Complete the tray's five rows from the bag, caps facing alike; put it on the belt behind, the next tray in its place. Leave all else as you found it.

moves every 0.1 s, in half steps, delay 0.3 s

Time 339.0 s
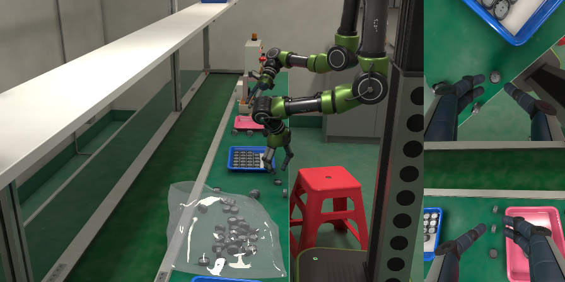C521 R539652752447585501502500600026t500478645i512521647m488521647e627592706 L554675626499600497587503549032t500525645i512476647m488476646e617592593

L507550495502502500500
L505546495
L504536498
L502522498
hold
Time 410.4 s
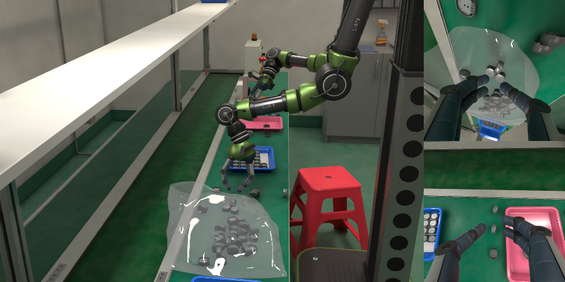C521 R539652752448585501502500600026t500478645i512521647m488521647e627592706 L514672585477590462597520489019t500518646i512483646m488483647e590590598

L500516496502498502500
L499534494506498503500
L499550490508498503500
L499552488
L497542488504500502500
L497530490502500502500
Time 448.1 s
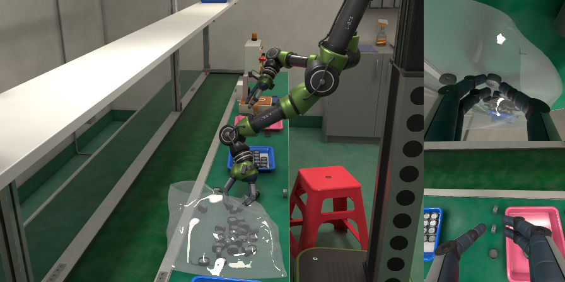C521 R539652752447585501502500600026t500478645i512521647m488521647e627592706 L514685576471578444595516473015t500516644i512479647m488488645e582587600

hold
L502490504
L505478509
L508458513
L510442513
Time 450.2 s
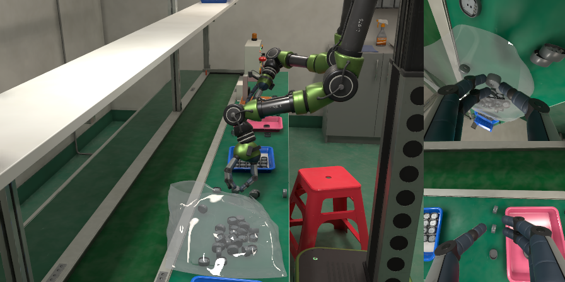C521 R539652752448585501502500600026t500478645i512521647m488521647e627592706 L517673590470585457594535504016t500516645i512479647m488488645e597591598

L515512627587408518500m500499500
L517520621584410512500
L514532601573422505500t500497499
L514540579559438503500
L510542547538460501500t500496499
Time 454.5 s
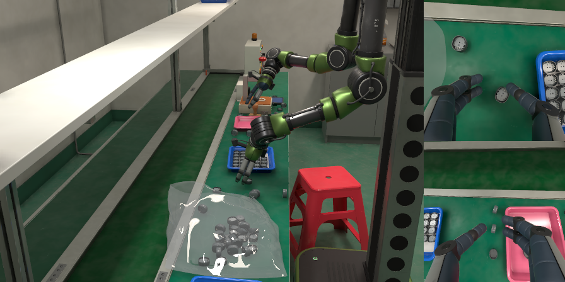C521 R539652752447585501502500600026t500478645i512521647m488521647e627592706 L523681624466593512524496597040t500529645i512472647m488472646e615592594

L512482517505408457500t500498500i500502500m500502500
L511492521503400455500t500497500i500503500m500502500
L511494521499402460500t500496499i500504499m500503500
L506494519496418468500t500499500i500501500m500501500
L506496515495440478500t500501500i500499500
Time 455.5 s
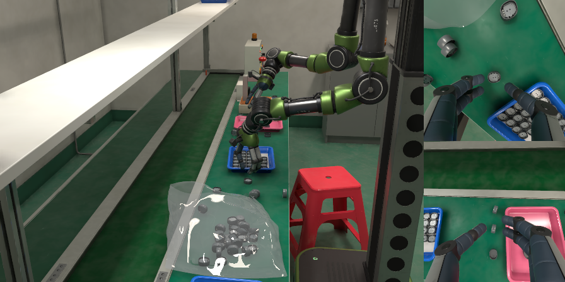C521 R539652752448585501502500600026t500478645i512521647m488521647e627592706 L527675628500600497439502579034t500526645i512475646m488475646e617592593

hold
L502516498503484496500
L502534498505472493500
L502548498505464491500
L502552500503466494500
L500542500
L500530500502488498500
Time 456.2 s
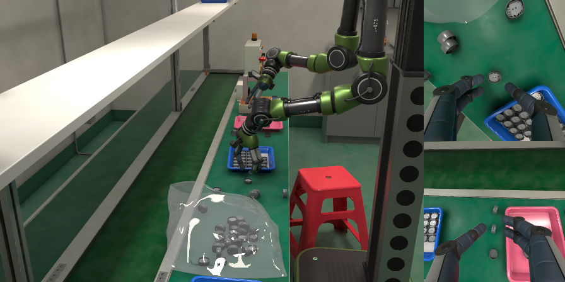C521 R539652752447585501502500600026t500478645i512521647m488521647e627592706 L527677628503600498433503574035t500527645i512474646m488475646e616592593

L502516500
L502508500500498500500
hold
Lt500496500i500504500m500503500
L502498498t500495500i500505500m500504500
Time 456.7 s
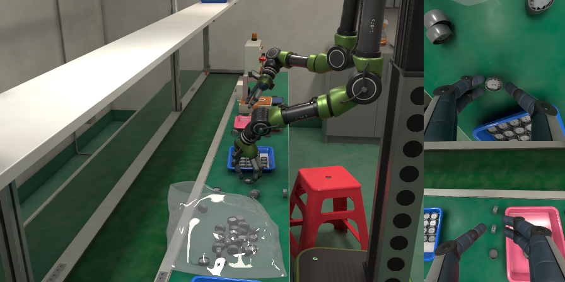C521 R539652752448585501502500600026t500478645i512521647m488521647e627592706 L527685628506600501422505563035t500527645i512474646m488475646e613592594

Lt500495500
Lt500495500i500505500m500504500
Lm500504500
Lt500498499i500501499m500501500
Lt500495498i500504499m500502499
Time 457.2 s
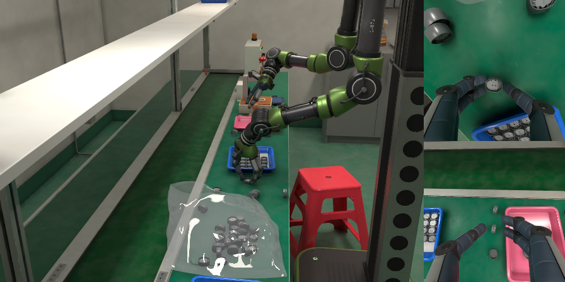C521 R539652752448585501502500600026t500478645i512521647m488521647e627592706 L528685628506600500422505563027t500523645i512478646m488478646e613592594

Lt500492497i500506498m500505499
Lm500505498
Lt500492497i500507498m500506498
Lt500493498
hold
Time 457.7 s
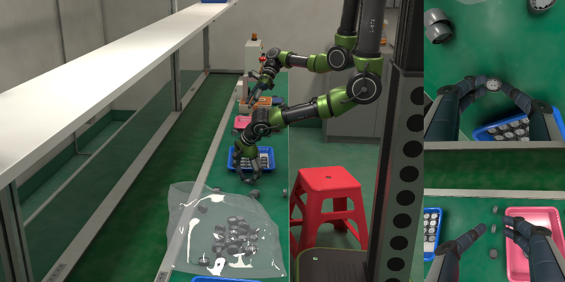C521 R539652752448585501502500600026t500478645i512521647m488521647e627592706 L528685628506600500422505563024t500520645i512479646m488479646e613592594

hold
L502486500
L502472504502502504500
L508456515510508517500
L516450532516518530500
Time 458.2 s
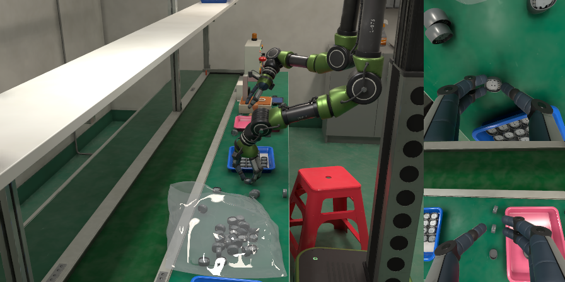C521 R539652752447585501502500600026t500478645i512521647m488521647e627592706 L528685628506600500422505563023t500520645i512480646m488480646e613592594

L527448559522532548500
L538448582523546560500
L545454605514556563500
L549464621501560558500
L550478633485562544500
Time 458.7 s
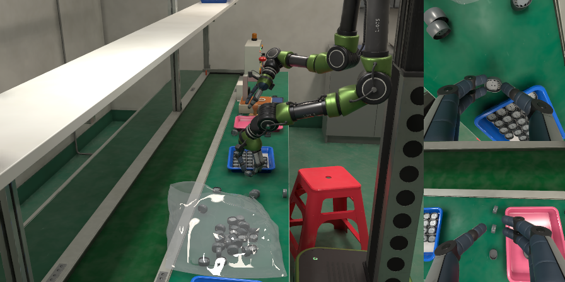C521 R539652752448585501502500600026t500478645i512521647m488521647e627592706 L529678633493600507428490569023t500520645i512480646m488480646e622592591

L551490641471562526500
L550502645456564501500
L546512644443562481500
L539524634433556462500
L533528619427550448500
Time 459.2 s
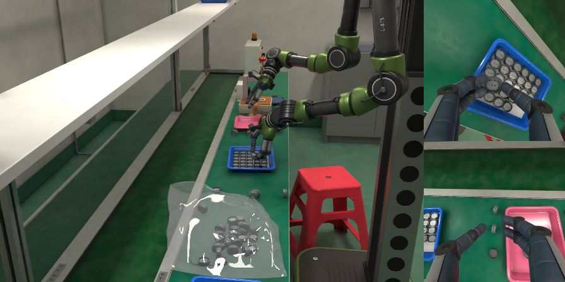C521 R539652752447585501502500600026t500478645i512521647m488521647e627592706 L538671656465592516468472591023t500520645i512480646m488480646e626591584

L525524594437538447500
L518514566452526455500
L513504537470514469500
hold
hold
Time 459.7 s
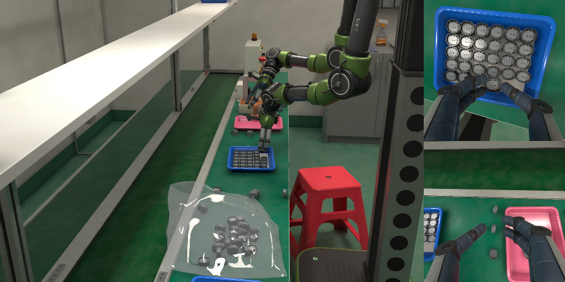C521 R539652752448585501502500600026t500478645i512521647m488521647e627592706 L546677681487598485505516599023t500520645i512480646m488480646e602591607

hold
hold
hold
L504510498502496502500
L505520495504492503500
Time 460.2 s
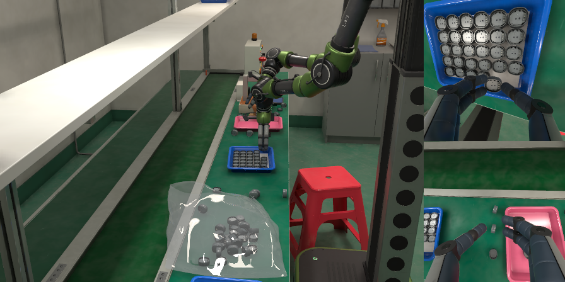C521 R539652752447585501502500600026t500478645i512521647m488521647e627592706 L548677686498596472514528595023t500520645i512480646m488480646e594587619

L507530495504492503500
L505532495502492504500
L503528496
L502520498t500495499i500506498m500504499
Lt500498500i500502500m500501500
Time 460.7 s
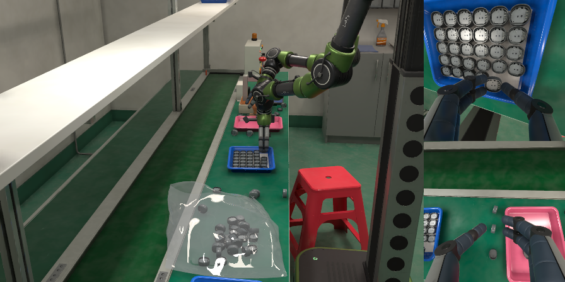C521 R539652752447585501502500600026t500478645i512521647m488521647e627592706 L548680685498596474511527596023t500520645i512480646m488480646e594588619

Lt500501500i500499500m500499500
Lt500502500i500497500m500498500
Lm500498500
hold
Lt500501500
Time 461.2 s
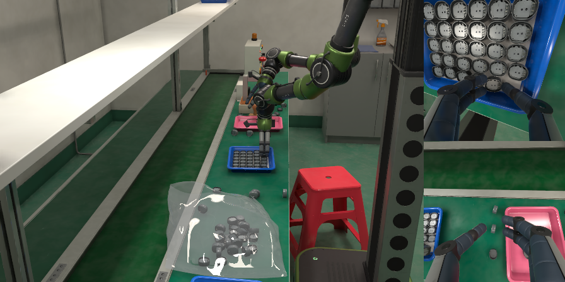C521 R539652752448585501502500600026t500478645i512521647m488521647e627592706 L548684685498596474508526596025t500521645i512479647m488479646e594587620

Lt500502500
hold
Lm500499500
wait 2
L502484496
L499470492500504502500t500503500i500497500m500497500
L491452473501516510500
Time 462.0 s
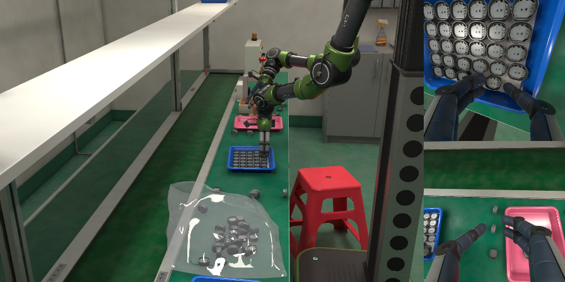C521 R539652752447585501502500600026t500478645i512521647m488521647e627592706 L548684685498596474508526596030t500524645i512477646m488477646e594587620

L480446448502532518500
L463446412499552528500
L449454381494570535500
L438468358484580536500
L433484347476584533500
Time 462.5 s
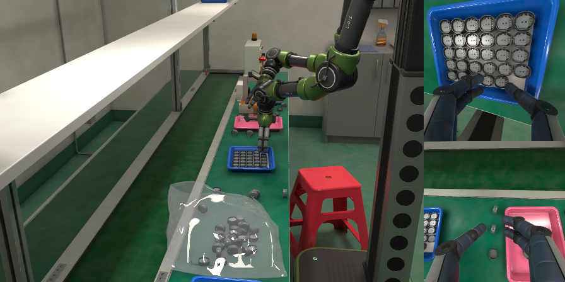C521 R539652752447585501502500600026t500478645i512521647m488521647e627592706 L546677681490596475516526595036t500527645i512474646m488474646e597589614

L429496343467582528500
L427506344458580523500
L427508344452576518500
L427510344445574511500
L427510344440570501500
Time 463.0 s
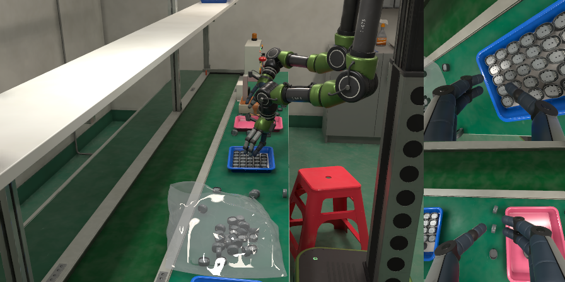C521 R539652752447585501502500600026t500478645i512521647m488521647e627592706 L532672653456588479555544571036t500527645i512474646m488474646e608592598

L427510344435566494500
L425510344432562486500
L423510344429558478500
L423510344428556470500
L423508344427552465500
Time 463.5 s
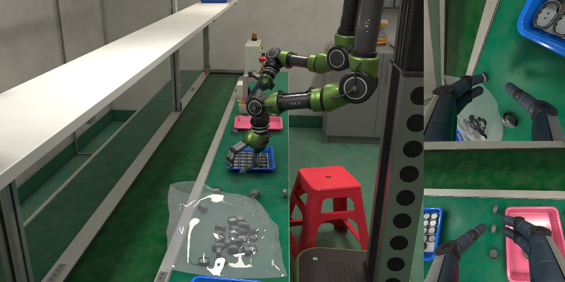C521 R539652752447585501502500600026t500478645i512521647m488521647e627592706 L516674623441577475575564517036t500527645i512474646m488474646e610592596

L428508352435542464500
L433508363448532466500
L446506390465520476500
L462504418480510484500
L478502450
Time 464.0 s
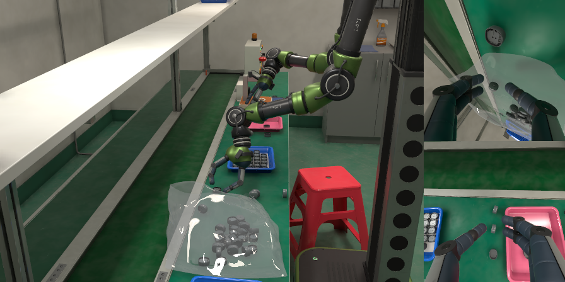C521 R539652752448585501502500600026t500478645i512521647m488521647e627592706 L501676592444573461582542462036t500527645i512474646m488474646e595591600

hold
hold
hold
hold
L493510489500498502500
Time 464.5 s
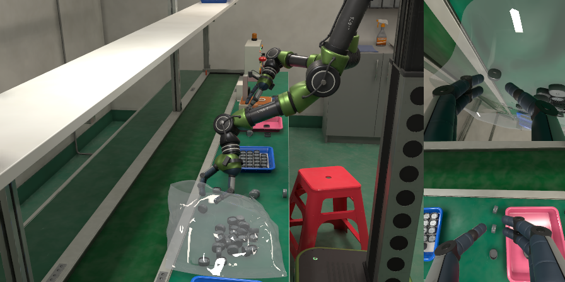C521 R539652752447585501502500600026t500478645i512521647m488521647e627592706 L494677579448573456583530452036t500527645i512474646m488474646e583588600

L481522478500494504500
L472532469500492504500
L468534470
L475528475500496502500
L484520482
hold
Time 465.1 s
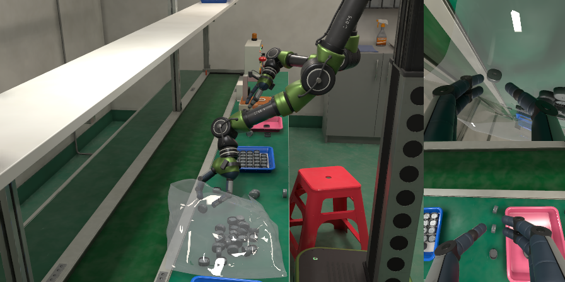C521 R539652752447585501502500600026t500478645i512521647m488521647e627592706 L492680577448572455583531454036t500527645i512474646m488474646e577586600

hold
hold
Lt500496500i500504500m500504500
Li500505500
Lt500496500m500504500
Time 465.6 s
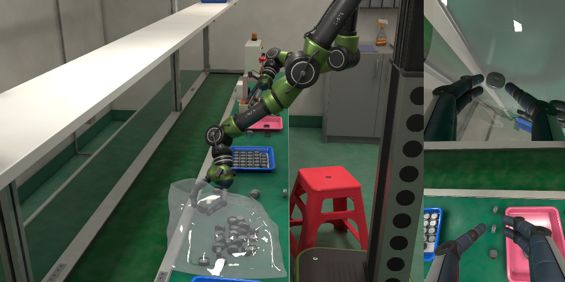C521 R539652752448585501502500600026t500478645i512521647m488521647e627592706 L488684573448572454584531455036t500527645i512474646m488474646e566580600

Lt500496500i500505500m500504500
Lt500499500i500501500m500499500
Lt500496499i500503499m500502499
Lt500493498i500506498m500505499
Lt500495499i500504499m500504500
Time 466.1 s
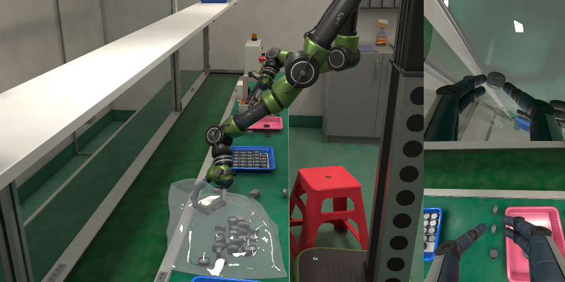C521 R539652752448585501502500600026t500478645i512521647m488521647e627592706 L488684573448572454584531455028t500523645i512478647m488478646e566580600

Lt500497499m500502500
hold
Lt500497499i500505499
Lm500501500
hold
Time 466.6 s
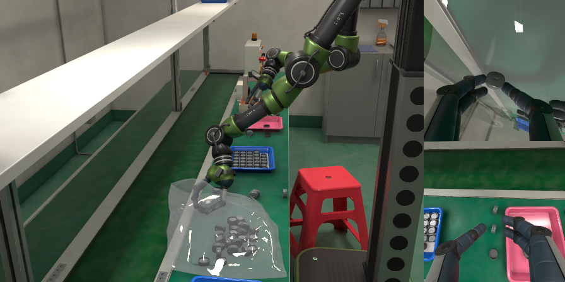C521 R539652752447585501502500600026t500478645i512521647m488521647e627592706 L488684573448572454584531455023t500520645i512478647m488482646e566580600

Lt500496499
hold
L504496502
L509488507t500496499i500506499m500501500
L518476514
L527464521
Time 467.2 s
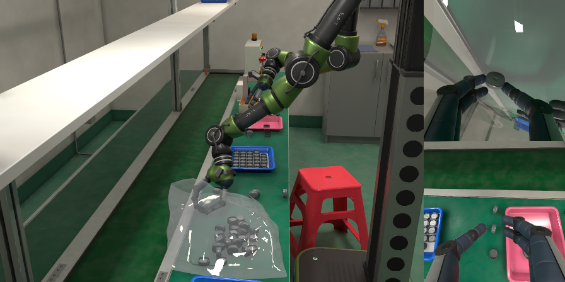C521 R539652752448585501502500600026t500478645i512521647m488521647e627592706 L488684573448572454584531455023t500520645i512478647m488483646e566580600

L531458524t500495499i500507498
L529462525t500494499i500508498m500502500
L522470517t500493498m500502499
Lt500492498i500510497m500503499
Lm500503499
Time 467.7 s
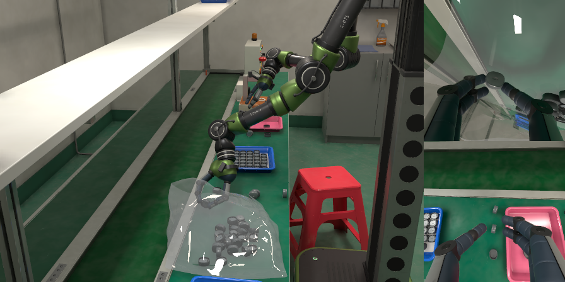C521 R539652752448585501502500600026t500478645i512521647m488521647e627592706 L491679576449572454584531455022t500520645i512478647m488483646e576585600

hold
Li500511497
hold
L504498503
L515494526500504500500t500494498i500510497
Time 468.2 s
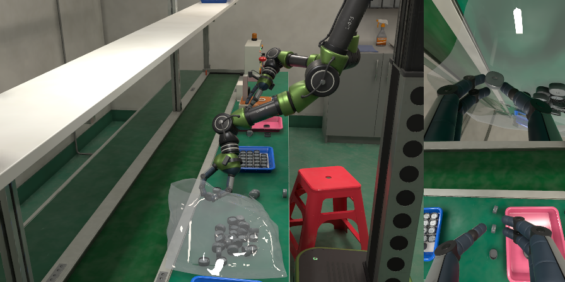C521 R539652752448585501502500600026t500478645i512521647m488521647e627592706 L494676578448572454584531455019t500518645i512478647m488487645e582587600

L529492557502512496500m500499500
L545486589501534492500t500495498
L558484610502560486500i500509498
L565490621501590488500t500495499
L567502623499608490500
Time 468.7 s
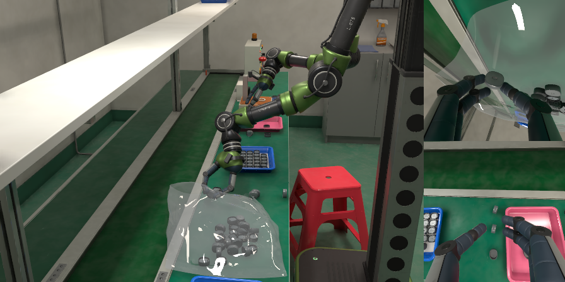C521 R539652752448585501502500600026t500478645i512521647m488521647e627592706 L496675584448573456583531453019t500518645i512478647m488487645e584588600

L562522609496606498500m500499501
L551538590497592504500
L536548560497564506500
L522548534499538506500
L514538514
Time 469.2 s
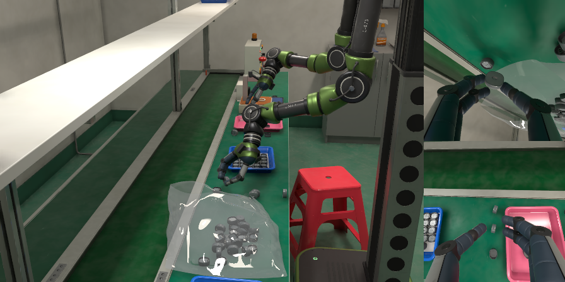C521 R540652752447585501502500600026t500478645i512521647m488521647e627592706 L508676607436577491542525413020t500518645i512478648m488486645e606592597

L510526503
L510512501
L512502499
L514496500
L516496500
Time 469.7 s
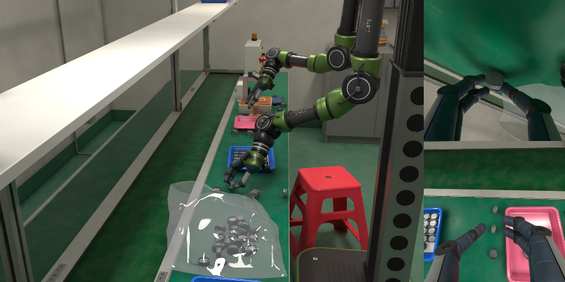C521 R539652752448585501502500600026t500478645i512521647m488521647e627592706 L512684614434575505521525406020t500518645i512477648m488485646e611592595

L516496500
L516500500
L516500500
L516502500t500497499i500507498
Lt500499500i500502500
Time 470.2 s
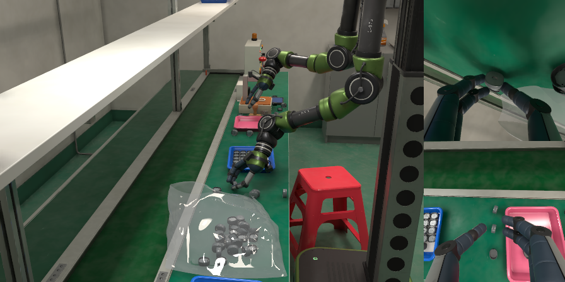C521 R539652752447585501502500600026t500478645i512521647m488521647e627592706 L514683614433574505521525406020t500518645i512477648m488485646e613592594

Lt500501500i500499500m500499500
Lt500502500i500498500m500497500
Lt500503500i500497500m500496500
Lt500504500i500496500m500495500
Lt500508500i500494499m500490501
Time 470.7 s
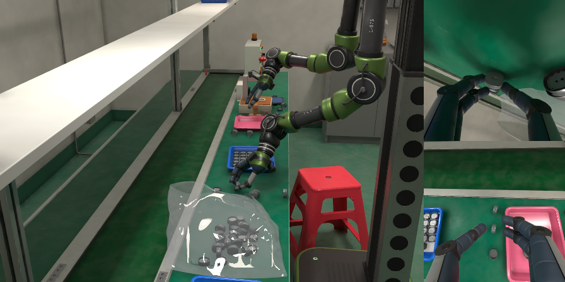C521 R539652752447585501502500600026t500478645i512521647m488521647e627592706 L517684614433574505521525406022t500519646i512476648m488485646e615592593

Li500497499m500491501
hold
Lt500503500m500496500
hold
hold
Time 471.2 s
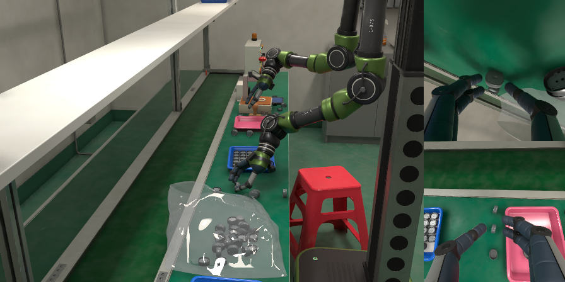C521 R539652752448585501502500600026t500478645i512521647m488521647e627592706 L517684614433574505521525406037t500527645i512471647m488475646e615592593

hold
Li500501499
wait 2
L502496500
L504490500
L506476499500496498500
L508464501502488496500
L508458501501466490500
L509460505500440484500
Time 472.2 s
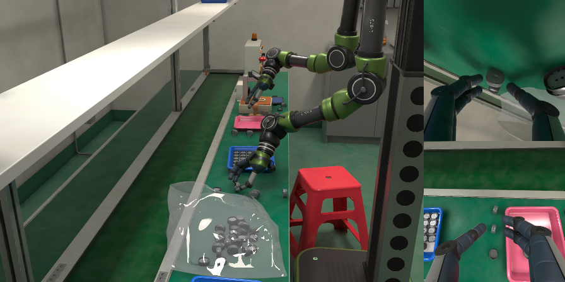C521 R539652752448585501502500600026t500478645i512521647m488521647e627592706 L517683614433574505521525406040t500529646i512472646m488472646e615592593

L503468508498412482500t500496499i500502500m500503500
L499478510496394482500t500498500i500501500m500502500
L499484510493402489500t500497500i500502500
L501488508491420495500t500501500i500499500
L502492504492450499500t500501500i500500501
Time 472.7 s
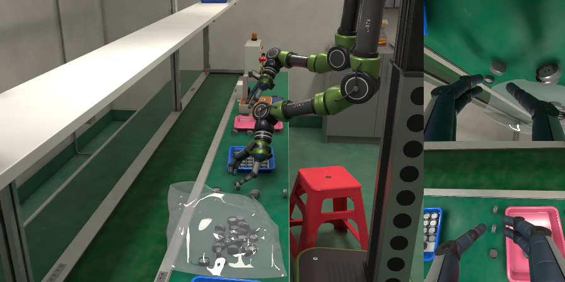C521 R539652752447585501502500600026t500478645i512521647m488521647e627592706 L518676614441579484553523419038t500528645i512473646m488473646e611592595

Lt500501500
hold
L502498498
hold
hold
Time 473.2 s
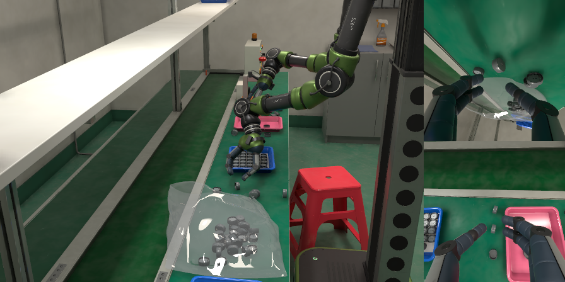C521 R539652752448585501502500600026t500478645i512521647m488521647e627592706 L518675615457579458583518448037t500528645i512473647m488474646e594590606

L490500503509526489500
L479502511520554479500
L465506514529584474500
L460508517533600476500
L465516514528594484500
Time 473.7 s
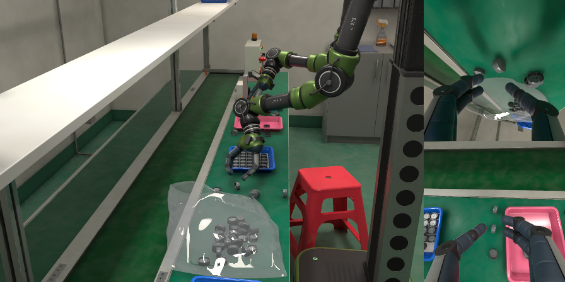C521 R539652752448585501502500600026t500478645i512521647m488521647e627592706 L517675615457581461581516444037t500528645i512473647m488474646e594590606

L475522513523576493500
L491528509514548498500
L505526507508526501500
L519520504
L527510505
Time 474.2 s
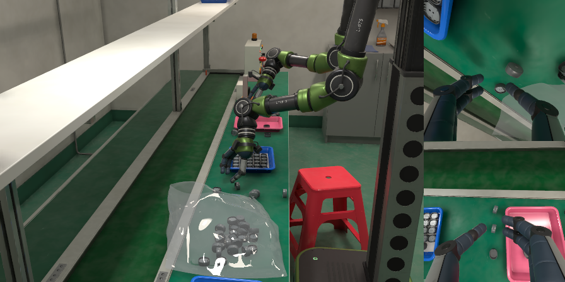C521 R539652752447585501502500600026t500478645i512521647m488521647e627592706 L510678620458591504540522411037t500528645i512473647m488474646e600591600

L531502504
L533498504
L529496503
L522494501
L514484502502498498500
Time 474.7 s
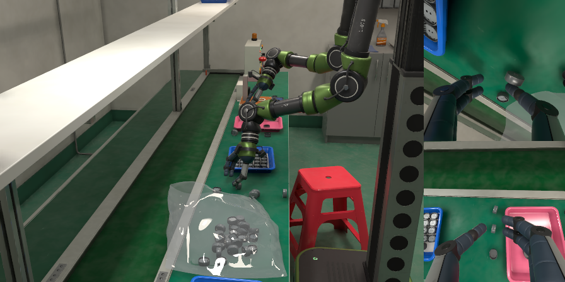C521 R539652752447585501502500600026t500478645i512521647m488521647e627592706 L514681621458590509533524409037t500528645i512473647m488474646e603592599

L514474500504492498500
L512466499509476493500
L511466495516456486500i500501499
L509474493524432479500t500497500i500504499m500502500
L509484491529412472500t500498500i500501499m500501500
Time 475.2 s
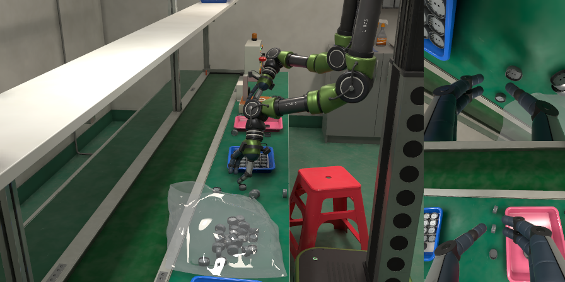C521 R539652752448585501502500600026t500478645i512521647m488521647e627592706 L518678622459591509535525410037t500528645i512473647m488474646e607592597

L509494489531396470500t500497500i500503500m500502500
L511498489530390468500t500500501i500499500m500500501
L511498489526386469500m500500501
L512498486522384469500t500501500
L512498486518384470500m500500499
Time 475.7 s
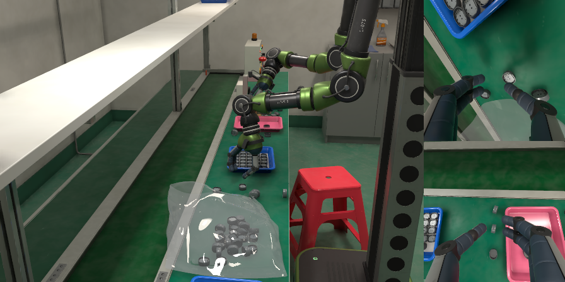C521 R539652752448585501502500600026t500478645i512521647m488521647e627592706 L520675620469595506579529446033t500525645i512476646m488475646e602592598

L512498486514382470500m500500499
L511498489511386472500
L511500489507392475500
L509500491504410479500
L507500493502432486500
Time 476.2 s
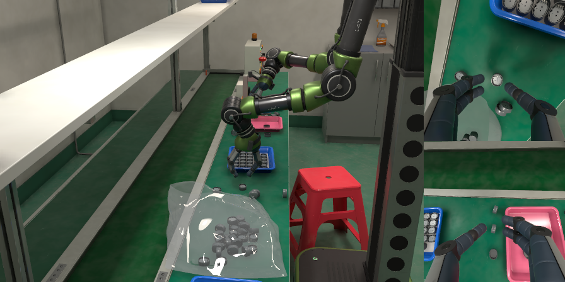C521 R539652752447585501502500600026t500478645i512521647m488521647e627592706 L522675618486599501596513524034t500526645i512475646m488475646e594591598

L505498495501460492500
L505500495502480496500
L504498498
hold
hold
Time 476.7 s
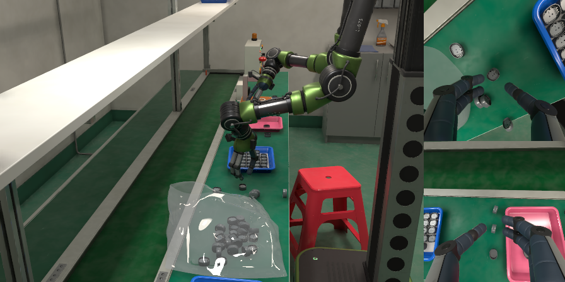C521 R539652752447585501502500600026t500478645i512521647m488521647e627592706 L524675616498600500572502569034t500526645i512475646m488475646e593591596

hold
L498516500501492494500
L494534501501486488500
L492548501502482486500
L492550499503484488500
L496542498501488492500
